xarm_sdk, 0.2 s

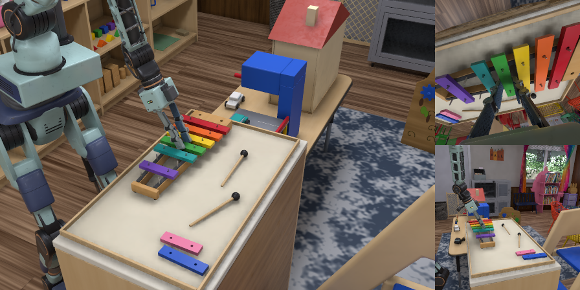R 417 202 67, 44 12 -89, -28 96 0, 27. Camera 1306 -585 888, -56 59 -58, 73 69 0
arm.set_servo_cartesian([417.0, 202.4, 66.8, -179.7, 27.4, -163.7])
arm.set_gripper_position(165)

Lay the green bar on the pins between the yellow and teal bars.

arm.set_servo_cartesian([416.0, 202.5, 66.8, -179.7, 27.4, -163.6])
arm.set_gripper_position(258)
